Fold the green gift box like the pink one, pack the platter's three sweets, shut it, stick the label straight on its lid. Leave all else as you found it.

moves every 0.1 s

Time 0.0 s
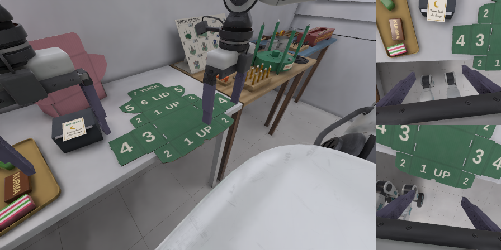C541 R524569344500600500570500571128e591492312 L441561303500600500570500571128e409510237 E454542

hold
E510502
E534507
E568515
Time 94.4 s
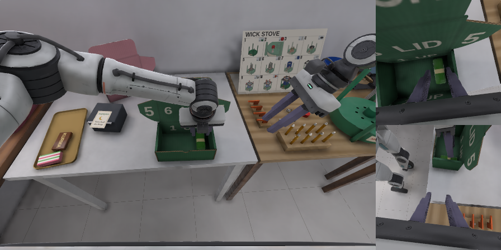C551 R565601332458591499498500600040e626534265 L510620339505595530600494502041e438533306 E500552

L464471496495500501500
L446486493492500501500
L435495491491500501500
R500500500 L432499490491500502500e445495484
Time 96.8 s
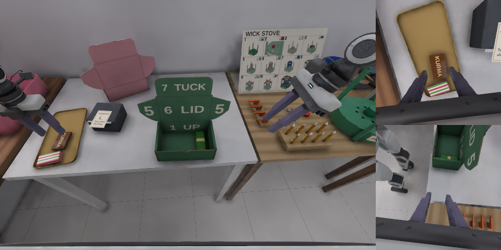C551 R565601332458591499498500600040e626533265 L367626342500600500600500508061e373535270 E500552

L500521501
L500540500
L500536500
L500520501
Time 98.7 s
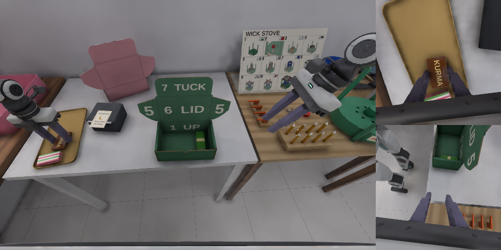C551 R565601332458591499498500600040e626533265 L367640342500600500600500508049e376542273 E500552

L500476500
L500452500e490477488
L503443500e492474489
L508449499
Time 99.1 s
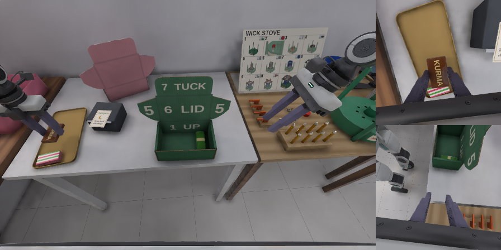C551 R565601332458591499498500600040e626533265 L367626342500600500600500508049e372534270 E500552

L524464497
L542480494
L557491493500501500500
L564498492e503494504
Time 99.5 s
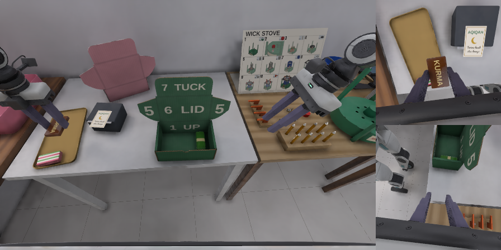C551 R565601332458591499498500600040e626533265 L384613339499600501600501507049e371530267 E500552

L567501491499501499500e507495511
L568501491499501499500e511495517
L568502491e514495520
L567501491500501499500e518497524
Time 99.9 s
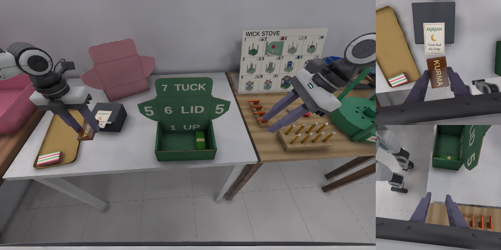C551 R565601332458591499498500600040e626533265 L414613335499600500600501506049e375527273 E500552

L567501491500502499500e522498527
L567501492e527496529
L567501496
L567502501
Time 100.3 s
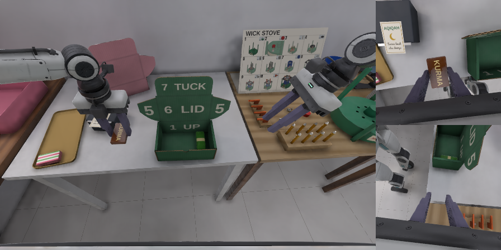C551 R565601332458591499498500600040e626533265 L443613332499600500600501504049e387525286 E500552

L567502506500501499500
L566504510e551501531
L566504512
L567503511
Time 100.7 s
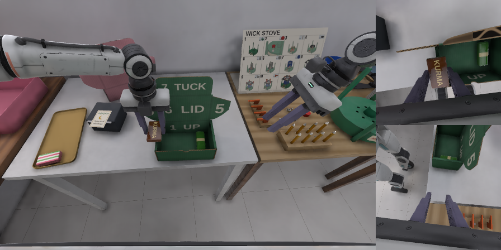C551 R565601332458591499498500600040e626533265 L473615335500600500600500504049e410527300 E500552

L567503511
L562503511e559509512
L538502507e536503505
L512501503
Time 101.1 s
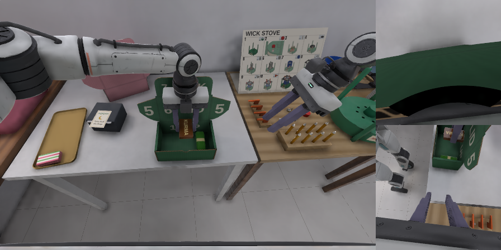C551 R565601332458591499498500600040e626533265 L498616339499600499600501503049e433531305 E500552

hold
hold
hold
hold
